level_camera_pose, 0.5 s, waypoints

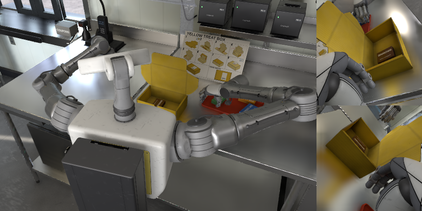R 262 885 1136, 3 95 30, -85 -13 50, 66, tips 12 10 134, 25 92 135, 6 91 136, -11 93 132. L -207 825 1299, 1 100 9, -100 0 9, 37, tips 14 -24 134, 25 -77 135, 7 -78 135, -11 -78 131. Base. Camera 973, -1 62 78, 100 1 0
R566721534503595530415487550066t500500500i500500500m500500500r500500500 L448706575501600509400500509037t500500500i500500500m500500500r500500500 B500500500

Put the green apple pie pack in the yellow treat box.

R588729567512598513425500566066t501500500 L448707575501600509400500509036i500499500m500499500r500499500
